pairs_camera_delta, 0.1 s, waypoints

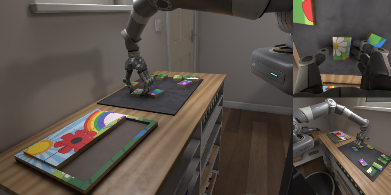R -43 -43 1074, 11 93 35, 91 5 -41, 59, tips 0 -42 176, 30 40 178, 0 40 178, -30 40 178. Base. Camera 385, -8 -93 -36

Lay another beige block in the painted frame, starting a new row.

position x=-1 y=+3 z=+1 rotation rx=-0.4 ry=+0.1 rz=-0.4 grip=+1 thumb thumb_x=+0 thumb_y=+0 thumb_z=+0 index index_x=+0 index_y=+1 index_z=+0 middle middle_x=+0 middle_y=+0 middle_z=+0 ring ring_x=+0 ring_y=+0 ring_z=+0 | base forward=+0 left=+0 turn_left=-0.1
